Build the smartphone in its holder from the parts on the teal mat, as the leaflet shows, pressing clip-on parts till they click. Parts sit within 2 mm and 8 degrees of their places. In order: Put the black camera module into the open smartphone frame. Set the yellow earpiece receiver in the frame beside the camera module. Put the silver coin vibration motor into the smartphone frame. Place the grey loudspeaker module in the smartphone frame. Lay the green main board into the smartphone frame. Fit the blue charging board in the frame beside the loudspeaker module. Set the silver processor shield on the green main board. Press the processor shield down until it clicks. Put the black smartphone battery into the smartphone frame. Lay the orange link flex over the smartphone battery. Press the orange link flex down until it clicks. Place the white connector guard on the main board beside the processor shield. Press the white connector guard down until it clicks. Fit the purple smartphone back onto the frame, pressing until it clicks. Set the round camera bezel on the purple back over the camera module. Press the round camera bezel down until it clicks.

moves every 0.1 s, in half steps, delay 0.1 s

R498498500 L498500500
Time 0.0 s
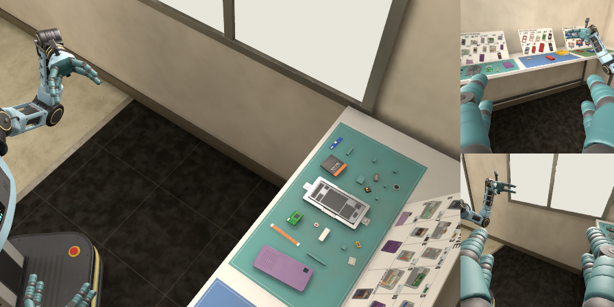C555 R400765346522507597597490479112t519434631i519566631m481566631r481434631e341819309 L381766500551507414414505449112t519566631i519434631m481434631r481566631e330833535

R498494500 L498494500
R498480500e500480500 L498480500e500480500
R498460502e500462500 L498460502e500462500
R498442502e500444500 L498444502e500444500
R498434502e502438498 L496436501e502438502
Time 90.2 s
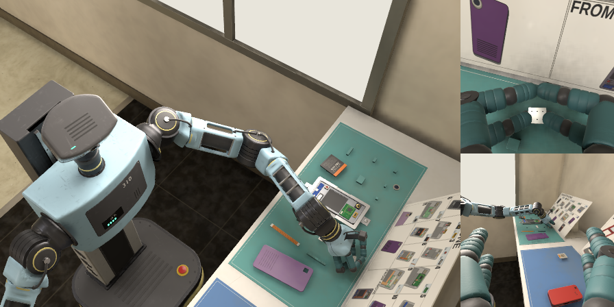C555 R424750305580507560561490421112t519434631i519566631m481566631r481434631e355804314 L582816382563572471459500409000t519507608i519492608m481486609r481514609e512795465

L509464603500518500500t500497498i500505497m500508495r500492495e499496593
L510470622502522500500
L510480628502524502500t500500501i500501500m500503498r500496498
L509488624502522500500i500499500r500497498
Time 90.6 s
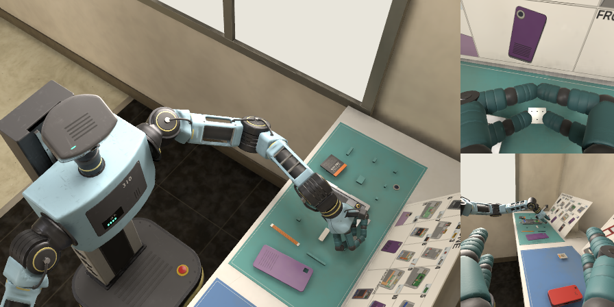C555 R424750305580507560561490421112t519434631i519566631m481566631r481434631e355804314 L584810398560572465450500413000t519506608i519494607m481487609r481514609e511794481

L508498607500520500500
L506506585500516500500t500500499i500500499
L505514560t500499499i500502499m500504498r500496498
L503514537500506502500t500498498i500504497m500507496r500493496
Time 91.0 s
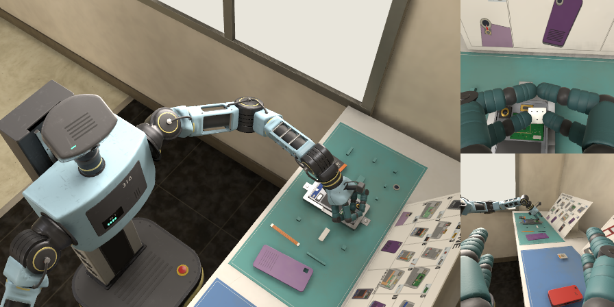C555 R424750305580507560561490421112t519434631i519566631m481566631r481434631e355804314 L585810414556572459441501419000t519507608i519492608m481486609r481514609e507792495

L501512518t500497498i500505497m500508495r500492495
Lt500500499i500501500m500504498r500496498
Lt500501500m500503498
hold
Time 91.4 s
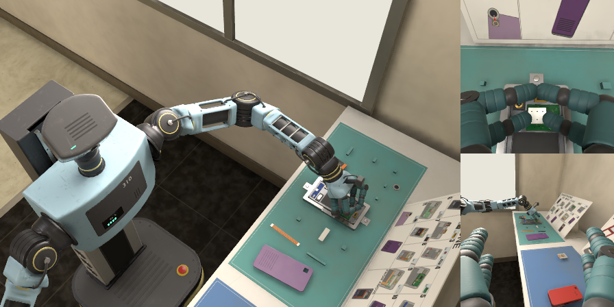C555 R424750305580507560561490421112t519434631i519566631m481566631r481434631e355804314 L585812417555572458440500420000t519506608i519493608m481486609r481514609e506791497

hold
L500504502505502505500t500499500r500497498
L500510500508502510500t500498499i500502498m500506496r500494496
L498512500510502512500t500496498i500504497m500508495r500492495
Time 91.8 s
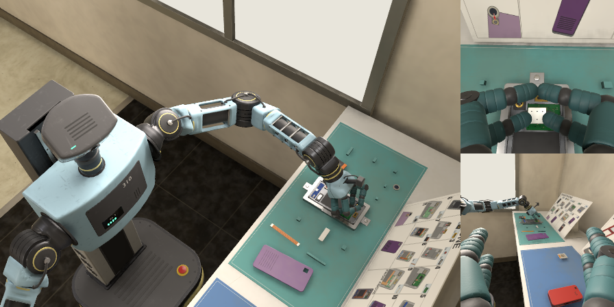C555 R424750305580507560561490421112t519434631i519566631m481566631r481434631e355804314 L585813417553574459439500421000t519507608i519493608m481486609r481514610e507791495

L498512498508502512500t500498499i500502498m500506497r500494497
L498508500t500500501i500500501m500503498r500497498
L498508502t500501500i500499500
Li500501500
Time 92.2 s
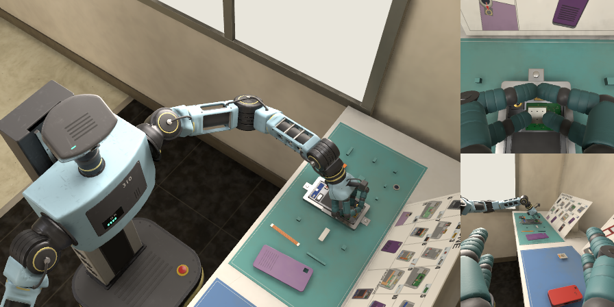C555 R424750305580507560561490421112t519434631i519566631m481566631r481434631e355804314 L585815417549578462438500421000t519507609i519493608m481486610r481514610e508792493

Li500501499
Lt500498499i500503498m500506497r500494497
Lt500497498i500504497m500508495r500492495
Li500504497
Lt500500501i500499500m500503498r500497498
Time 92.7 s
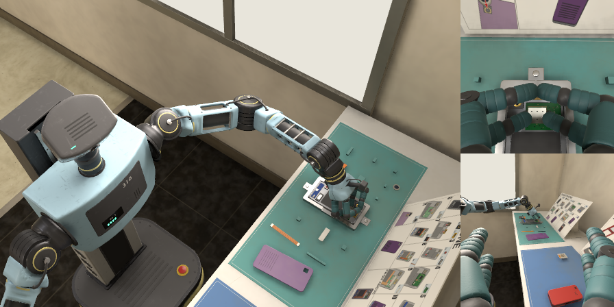C555 R424750305580507560561490421112t519434631i519566631m481566631r481434631e355804314 L585815417549578462439500421000t519507608i519493608m481486609r481514610e508792493

Lt500501501
Lt500505501i500495501m500500499r500500499
Lt500510500i500491501m500497499r500503499
Lt500510500i500490501m500496499r500504499
Lm500496500r500504500
hold
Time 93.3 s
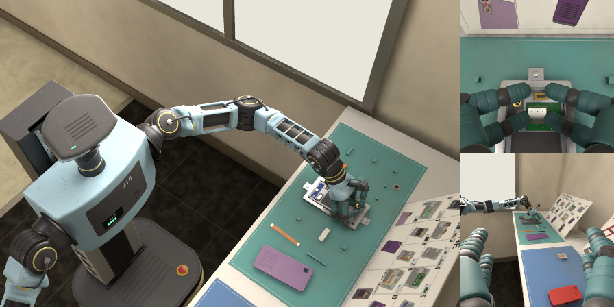C555 R424750305580507560561490421112t519434631i519566631m481566631r481434631e355804314 L585815417549578462439500421017t519517609i519484609m481483609r481517609e508792493

hold
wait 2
L500494502
L500492502
L498490500
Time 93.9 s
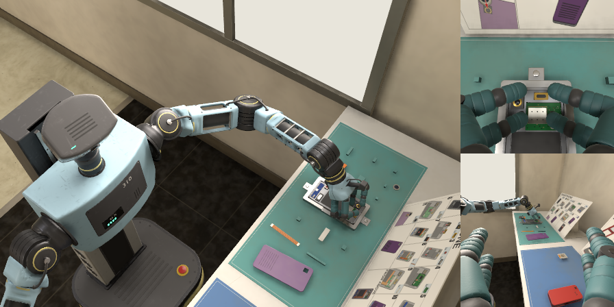C555 R424750305580507560561490421112t519434631i519566631m481566631r481434631e355804314 L585815417549578462439500421019t519518609i519482609m481482609r481518609e508792493

L498490500
hold
hold
hold
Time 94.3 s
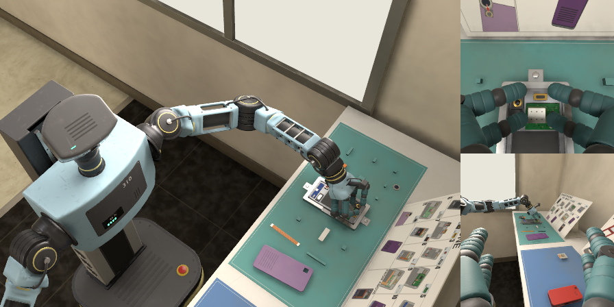C555 R424750305580507560561490421112t519434631i519566631m481566631r481434631e355804314 L585814417549578462439500421019t519518609i519482609m481482609r481518609e508791493

hold
Lt500495500i500505500m500505500r500495500
hold
Li500505500r500495500
Lt500495500i500505500m500505500r500495500
Lt500495500i500505500m500505500r500495500
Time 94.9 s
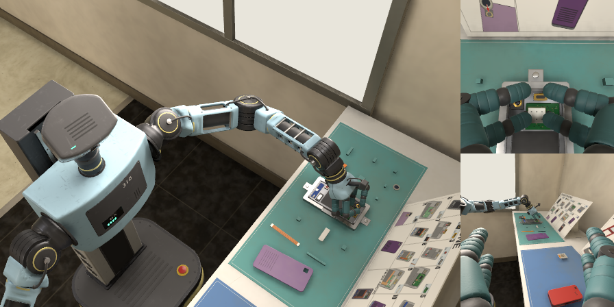C555 R424750305580507560561490421112t519434631i519566631m481566631r481434631e355804314 L585814417549578462439500421009t519512609i519487609m481487609r481513609e508791493

Li500505500m500505500r500495500
Lt500495500i500505500m500505500r500495500
Lt500495500i500505500m500505500r500495500
L500500502t500500501i500501500m500501500r500499500
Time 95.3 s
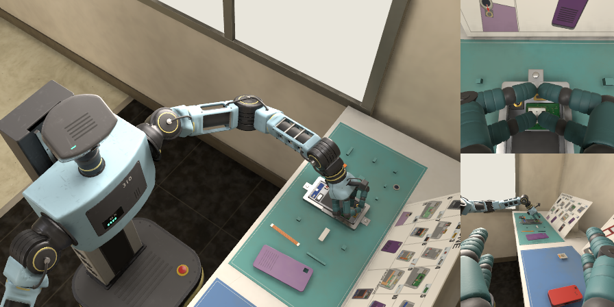C555 R424750305580507560561490421112t519434631i519566631m481566631r481434631e355804314 L585814417549578462439500421000t519506609i519493609m481493609r481507609e508791493

Lt500498499i500504498m500503498r500497498
Lm500503498r500497498
Lt500497498i500504497m500504497r500496497
Lt500498499i500503499m500503499r500497499
hold
L500502502
L500504502i500503498r500497498
L500508502
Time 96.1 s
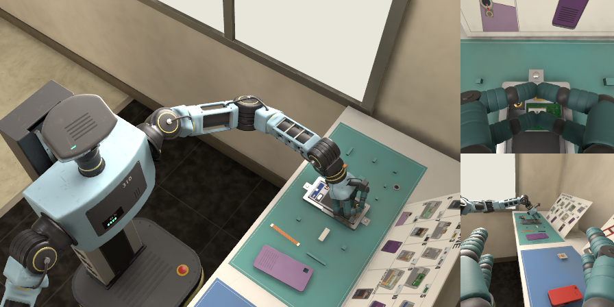C555 R424750305580507560561490421112t519434631i519566631m481566631r481434631e355804314 L585814417549578462439500421000t519506609i519494610m481494609r481506609e508792493

L498512502t500499499i500502498m500502498r500498498
L498516502
L498522502
L500526502
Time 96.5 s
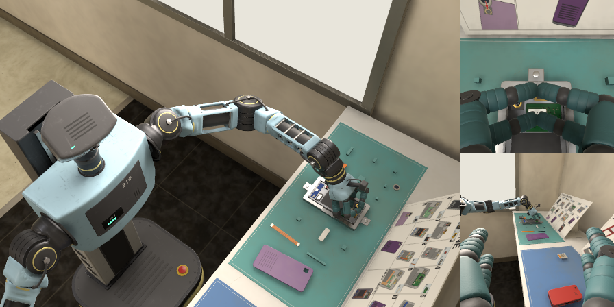C555 R424750305580507560561490421112t519434631i519566631m481566631r481434631e355804314 L585815417549578462439500421000t519506609i519494609m481494608r481506608e508792493

L500528502t500499499
L500528502m500502500r500499500
Lm500501500
L499520504
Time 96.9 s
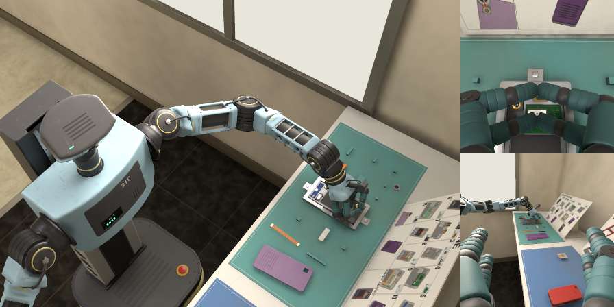C555 R424750305580507560561490421112t519434631i519566631m481566631r481434631e355804314 L585816417549578462438500421000t519506609i519494609m481493606r481506606e508792492

L499510504i500501498
L499500504
L499490504
L499486504m500501501
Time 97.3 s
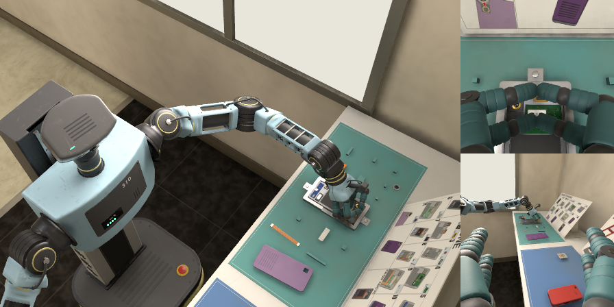C555 R424750305580507560561490421112t519434631i519566631m481566631r481434631e355804314 L585816417548579462438500421000t519506609i519493608m481493607r481506607e508792492

Li500502499
L498490502
hold
hold
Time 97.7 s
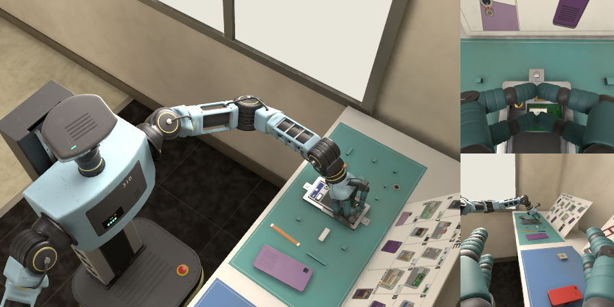C555 R424750305580507560561490421112t519434631i519566631m481566631r481434631e355804314 L585814417549578462439500421000t519506609i519493609m481493608r481506608e508791493

hold
L500490502t500500499
L499480504t500506502i500495502m500496502r500505502
L495474513t500518506i500483506m500483506r500518506
L492472529498502498500t500525507i500474507m500475507r500526507
